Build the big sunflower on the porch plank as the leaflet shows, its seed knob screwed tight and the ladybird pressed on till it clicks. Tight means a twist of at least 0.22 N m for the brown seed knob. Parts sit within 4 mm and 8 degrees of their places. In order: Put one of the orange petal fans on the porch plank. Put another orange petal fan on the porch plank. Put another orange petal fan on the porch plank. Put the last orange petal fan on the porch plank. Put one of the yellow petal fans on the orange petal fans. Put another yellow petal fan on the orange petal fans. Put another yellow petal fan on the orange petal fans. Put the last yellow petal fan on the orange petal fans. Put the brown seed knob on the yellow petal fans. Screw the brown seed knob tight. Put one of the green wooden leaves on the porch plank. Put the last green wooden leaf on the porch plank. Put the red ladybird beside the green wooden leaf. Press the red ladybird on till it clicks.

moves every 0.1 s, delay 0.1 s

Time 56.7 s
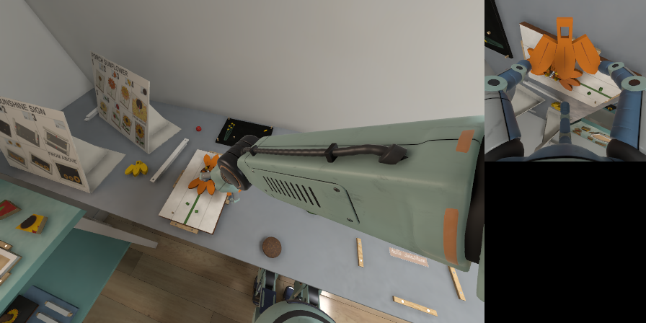C556 R481617311473590535447517417104t500435647i554532646m455525647e545509237

R451502532494509506500
R451506533489509504500
R454510532483508500500
R457513529480506498500
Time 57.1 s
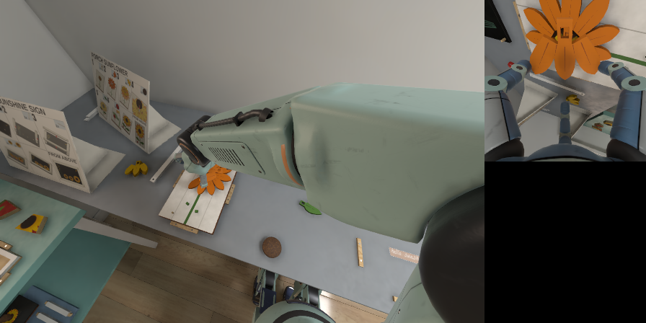C556 R459618325471590532435506425104t500435647i554532646m455525647e530517251

R466519522482504498500
R477522515488503498500
R488520508494502499500
R496515503
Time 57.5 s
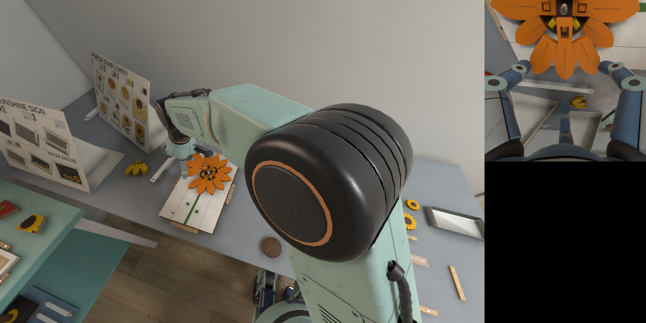C556 R444626334477597510429490430104t500435647i554532646m455525647e514533267

R500507501500500501500
R500502500
hold
hold
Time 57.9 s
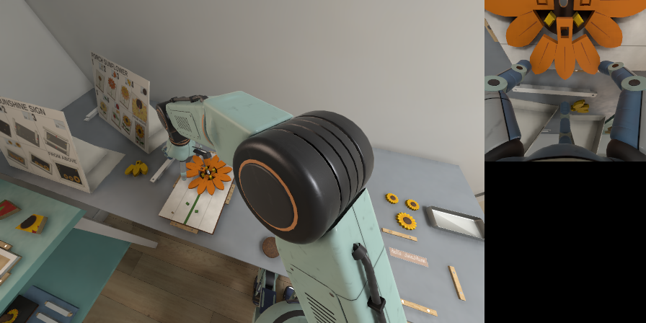C556 R443630334477597508428488431104t500435647i554532646m455525647e512536269

hold
R501501501500501499500
R501502501499501498500
R500503501
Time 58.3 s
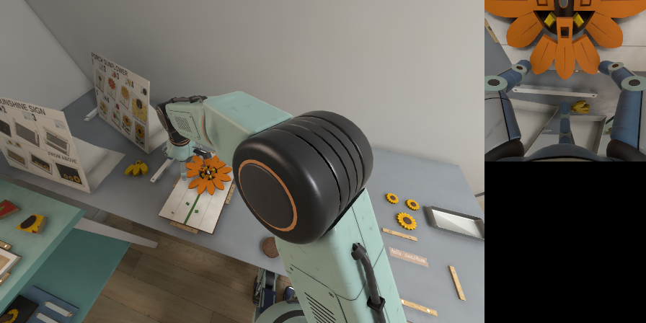C556 R443630335477597508428489432104t500435647i554532646m455525647e512536269

R500505501
R500506500
R500507500
R500507500
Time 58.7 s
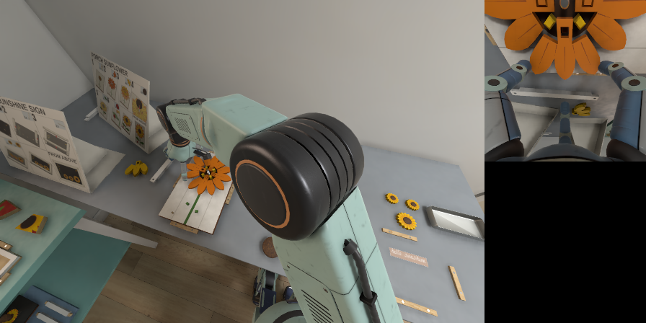C556 R443632335478597508428489432104t500435647i554532646m455525647e511538270

R500506500
R500505500
R500503500
hold
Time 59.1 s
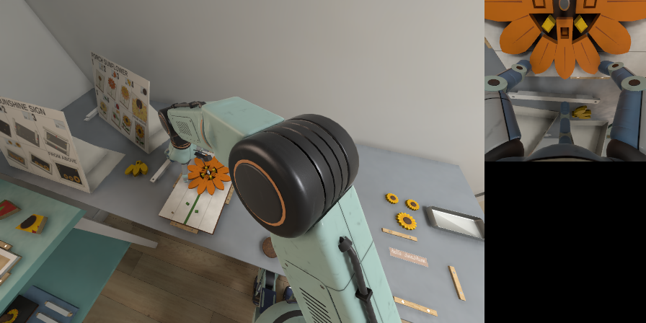C556 R443635335478597508428489432104t500435647i554532646m455525647e511538271

hold
hold
R501500500
hold
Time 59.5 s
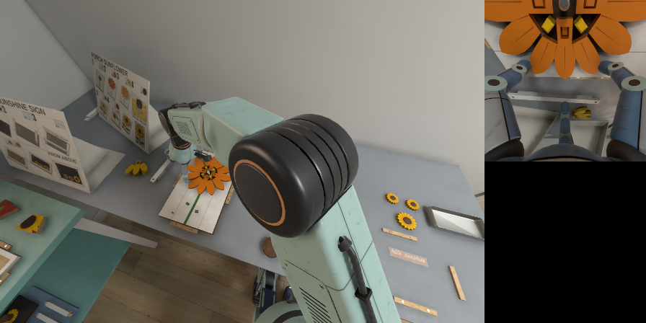C556 R443635335478597508428489432104t500435647i554532646m455525647e511539271

hold
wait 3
R500501500
R499502500t499505501i495493501
R499502500t500502500i498498500
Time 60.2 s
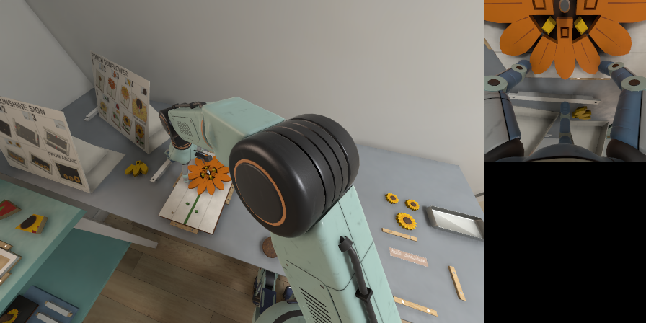C556 R444635335478597508428489432104t500435647i554532646m455525647e511538271

R500501500t500499500i501501500m499501500
Rt500497500i503502500m497502500
Rt500495500i505502500m495503500
Rt500495500i507503500m488507500
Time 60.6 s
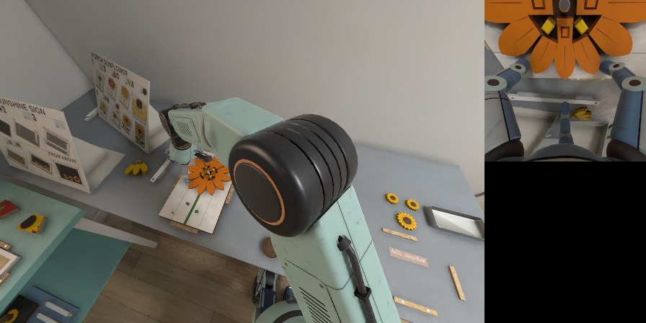C556 R444635335478597508428489432108t500432646i556534646m454526647e511539271

Rt500499500i507502500m489507499
Rt500502500i506502500m492505499
Rt500503500i505501500
Rt500502500i503500500
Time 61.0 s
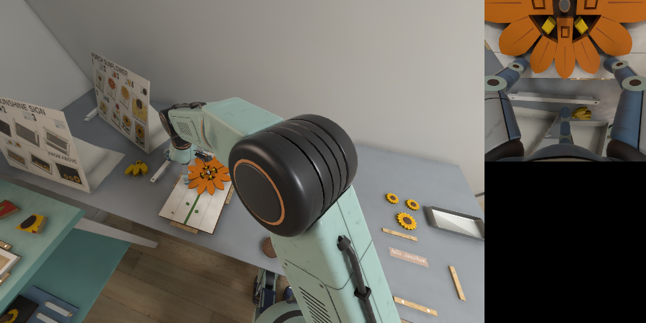C556 R444635335478597507428489432122t500432647i562537646m442533647e511539271

Ri502499500
hold
R500499500i501498500
R500494500
R501488500t500504500i497498500m503498500
R504478501502500500500i495499500
R510471501504500500500i495499500
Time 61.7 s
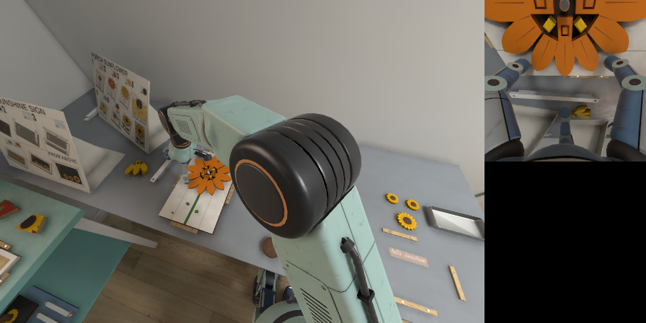C556 R444633335478597507428489432121t500433647i563535647m443533647e512538270

R526471501509501501500t500502500i495498500
R542475503515501502500i495497500
R553481504518500502500t500498500i498499500m503499500
R556488504517500501500t500503501i493496501m508496501
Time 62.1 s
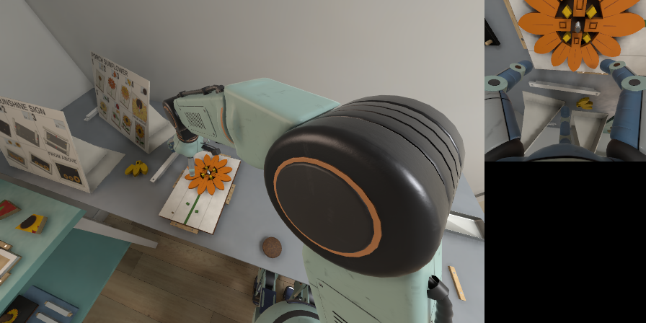C556 R454621336477595521427497431112t500437646i557533647m445532647e522526263

R558492504515500500500t500500501i497498500m502499500
R557495505511500498500t500501500i499500500m498501500
R558497506508501496500i502501500
R556498506505501494500i502501500
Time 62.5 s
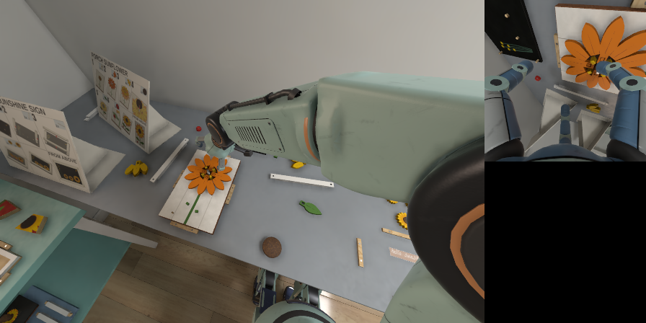C556 R479617339476588541428512432106t500437647i553530647m448530647e537516251

R557499506502500493500
R558501506500500493500
R558503507496499495500
R558503508493499496500
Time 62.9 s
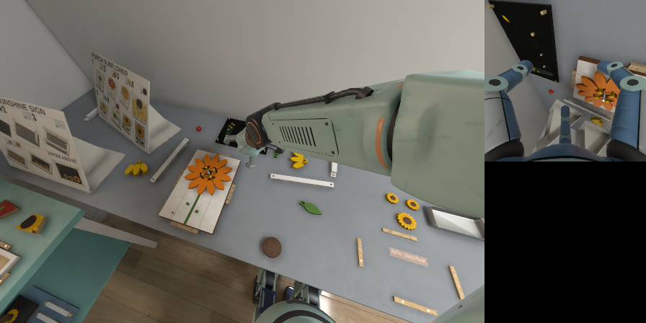C556 R504616341483588545429521433109t500437647i554531647m446531647e545513246

R559504509489498499500
R558507508485497501500
R555510508483496503500
R553513508482495504500
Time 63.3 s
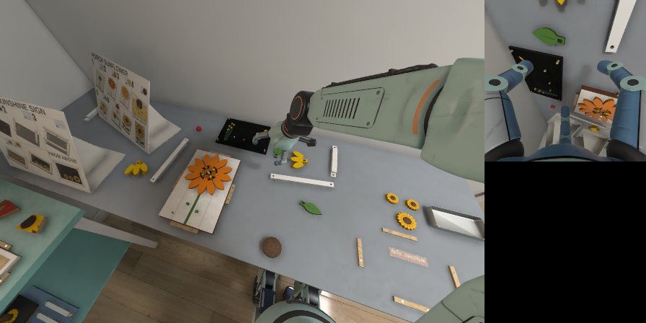C556 R529619343482594530432510428109t500437647i554531647m446531647e550515250

R543518507484496504500
R529522505488498503500
R515520502
R505514500
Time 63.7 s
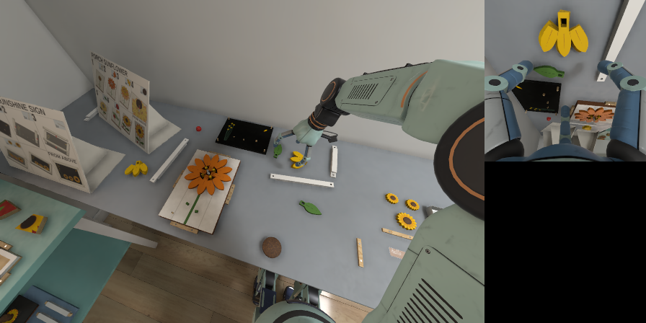C556 R548626345475597507436488424109t500437647i554531647m446531647e556525264

R500508499
R500503500500500500500
hold
hold
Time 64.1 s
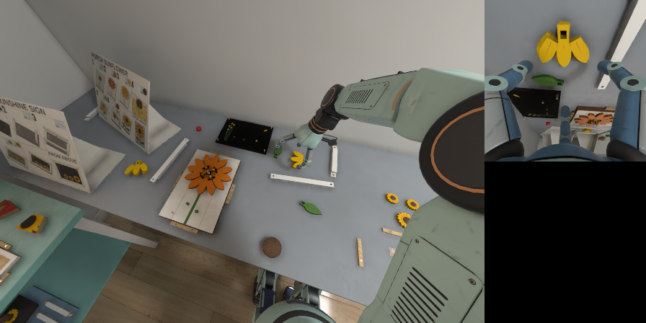C556 R549630345475597505436487424109t500437647i554531647m446531647e557526266

hold
R500503501
R500507501499499500500
R500511501
R501513501
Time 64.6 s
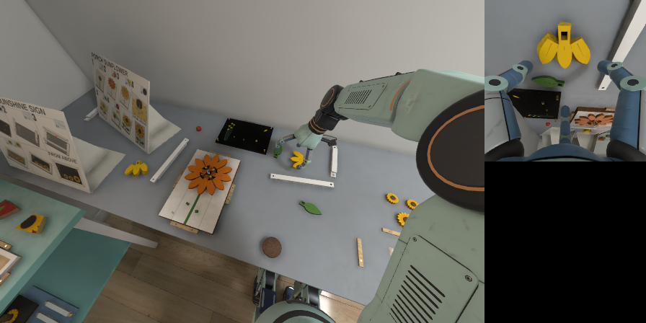C556 R549631346474597505436487424109t500437647i554531647m446531647e557527267

R501513500
R500511500
R500508500
R500505500
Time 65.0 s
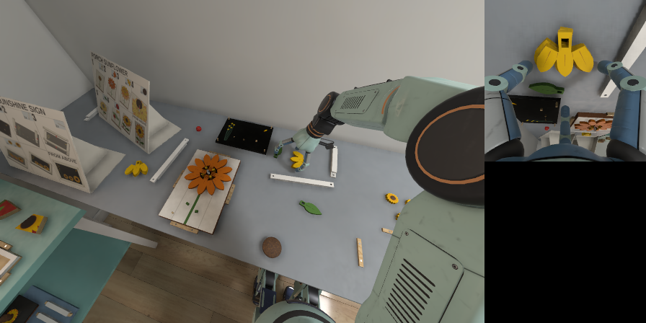C556 R549637346474597504437487424109t500437647i554531647m446531647e557529270

hold
R500501500
Rt500507500i495497500m505497500
Rt500513500i490494500m510494500
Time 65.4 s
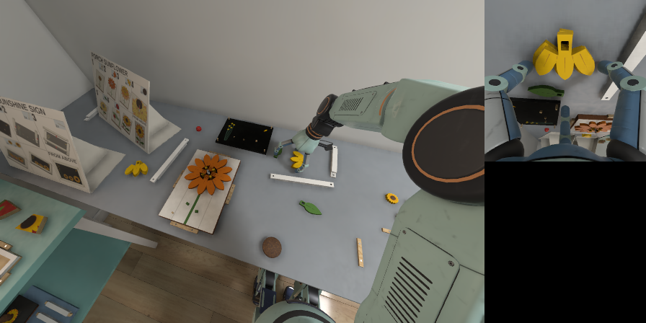C556 R549638346474597504437487424109t500437647i554531647m446531647e557530270

Ri490494500m510494500
Rt500499500i501500500m510494500
Rt500496500i498497500m501500500
Rt500501500i494494500m503498500
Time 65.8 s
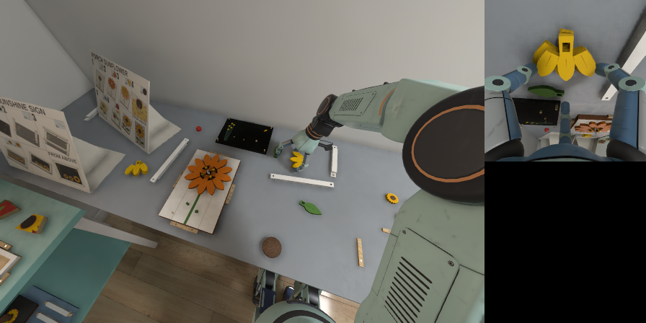C556 R549638346474597504437487424093t500444647i550530647m457525647e557530270

Ri493495500
Rt500508500i492495500m506497500
Rt500509499m505497499
Ri494493499
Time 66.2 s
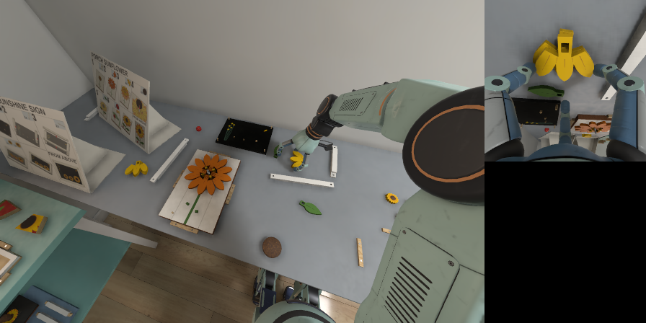C556 R549638346474597504437487424088t500444647i546529647m461523647e557530270

Rt500506500
R500499500i494490499
R500494500
R499487500
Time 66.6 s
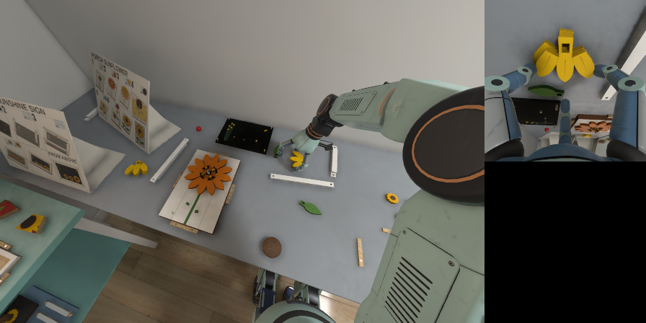C556 R549638346474597504437487424086t500444647i546529646m463521646e557530270

R496476500501501499500
R491467499504503498500
R477466498509507497500i495491500
R461471497514512496500
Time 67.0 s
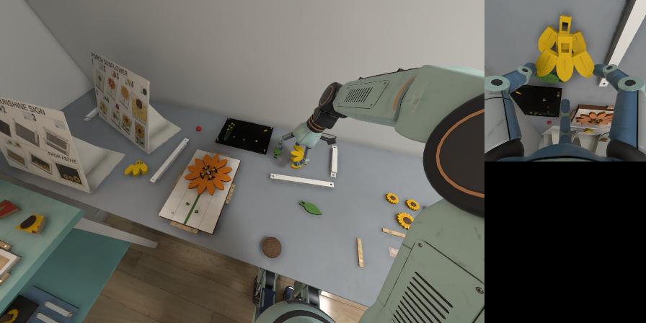C556 R546626346477597510434492426086t500444647i546528646m463521646e556525265

R450481497518515497500
R444488497519517499500
R443493498514516503500
R442496498509515507500
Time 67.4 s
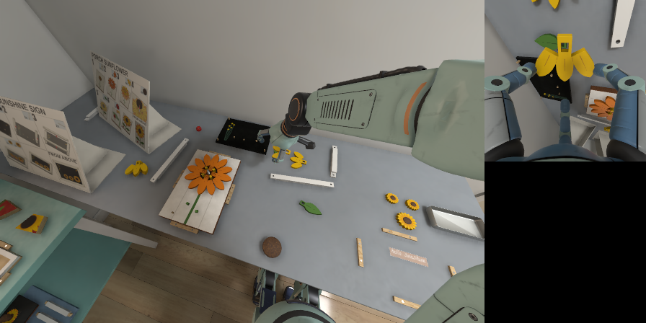C556 R524619346486591538419511443087t500444647i547528646m463521646e549515251

R442498499505514510500
R441499499501514512500
R440501499497514512500
R440503499494513512500
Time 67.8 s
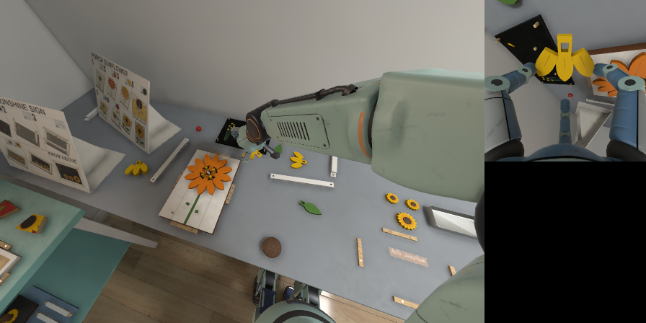C556 R496618346483587546406500465087t500444647i547528646m463521646e541516252

R440504500492513509500
R442505500489514506500
R442508501486514502500
R445511501484514500500
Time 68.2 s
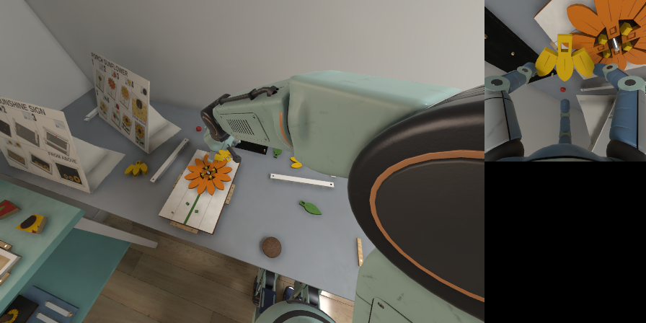C556 R474620346483591538402489483087t500444647i547528646m463521646e532521258

R455515501486511499500
R468517500490508498500
R484516500
R495513500499501500500
